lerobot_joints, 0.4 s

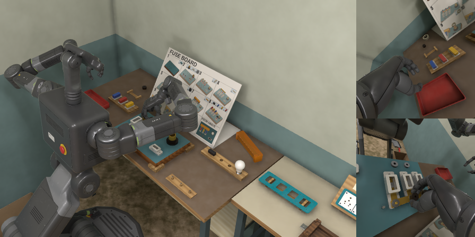R joints 98 18 -97 81 129 -76 -81, 427 13 76, 0 -1 -100, -74 67 -1, 18, tips 15 30 124, 24 61 125, 7 65 126, -10 40 65, -22 39 59. L joints 143 103 -114 131 78 -80 29, 363 406 173, 0 0 -100, -100 0 0, 32, tips 15 -23 124, 24 -70 125, 7 -70 125, -10 -40 66, -21 -39 59. Torso joints 222. Base. Camera -507 -1193 1272, 53 58 -62, 74 -67 1
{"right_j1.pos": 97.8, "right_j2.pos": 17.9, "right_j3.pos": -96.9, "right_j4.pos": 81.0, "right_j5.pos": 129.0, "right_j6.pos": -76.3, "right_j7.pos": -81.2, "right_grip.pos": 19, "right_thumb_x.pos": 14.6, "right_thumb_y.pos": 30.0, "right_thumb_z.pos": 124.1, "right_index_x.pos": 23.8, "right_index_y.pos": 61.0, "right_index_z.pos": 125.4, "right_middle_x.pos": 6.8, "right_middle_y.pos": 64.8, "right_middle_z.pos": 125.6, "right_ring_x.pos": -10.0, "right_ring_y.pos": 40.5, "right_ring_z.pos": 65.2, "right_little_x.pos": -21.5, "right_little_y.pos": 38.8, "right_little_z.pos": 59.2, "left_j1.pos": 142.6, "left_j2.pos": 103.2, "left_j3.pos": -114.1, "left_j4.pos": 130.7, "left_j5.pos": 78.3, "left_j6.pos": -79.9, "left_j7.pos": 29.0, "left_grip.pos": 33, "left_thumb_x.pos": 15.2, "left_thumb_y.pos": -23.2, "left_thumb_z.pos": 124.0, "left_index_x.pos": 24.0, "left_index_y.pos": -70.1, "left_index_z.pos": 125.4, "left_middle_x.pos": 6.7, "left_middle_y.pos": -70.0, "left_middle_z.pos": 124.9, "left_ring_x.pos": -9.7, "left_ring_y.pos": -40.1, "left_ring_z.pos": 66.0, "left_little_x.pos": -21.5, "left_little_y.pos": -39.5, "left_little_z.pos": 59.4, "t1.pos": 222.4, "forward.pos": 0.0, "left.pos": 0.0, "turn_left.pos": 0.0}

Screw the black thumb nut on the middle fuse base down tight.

{"right_j1.pos": 107.2, "right_j2.pos": 28.7, "right_j3.pos": -108.7, "right_j4.pos": 102.8, "right_j5.pos": 115.0, "right_j6.pos": -41.1, "right_j7.pos": -30.4, "right_grip.pos": 1, "right_thumb_x.pos": 16.4, "right_thumb_y.pos": 43.1, "right_thumb_z.pos": 120.2, "right_index_x.pos": 22.9, "right_index_y.pos": 52.8, "right_index_z.pos": 122.4, "right_middle_x.pos": 5.8, "right_middle_y.pos": 55.6, "right_middle_z.pos": 121.5, "right_ring_x.pos": -10.0, "right_ring_y.pos": 40.5, "right_ring_z.pos": 60.9, "right_little_x.pos": -20.2, "right_little_y.pos": 39.8, "right_little_z.pos": 54.9, "left_j1.pos": 142.4, "left_j2.pos": 103.2, "left_j3.pos": -114.3, "left_j4.pos": 130.6, "left_j5.pos": 78.1, "left_j6.pos": -79.7, "left_j7.pos": 28.9, "left_grip.pos": 34, "left_thumb_x.pos": 15.1, "left_thumb_y.pos": -23.3, "left_thumb_z.pos": 124.0, "left_index_x.pos": 24.0, "left_index_y.pos": -69.9, "left_index_z.pos": 125.3, "left_middle_x.pos": 6.7, "left_middle_y.pos": -70.0, "left_middle_z.pos": 124.9, "left_ring_x.pos": -9.8, "left_ring_y.pos": -40.1, "left_ring_z.pos": 66.1, "left_little_x.pos": -21.2, "left_little_y.pos": -39.3, "left_little_z.pos": 58.8, "t1.pos": 223.2, "forward.pos": 0.0, "left.pos": 0.0, "turn_left.pos": 0.0}
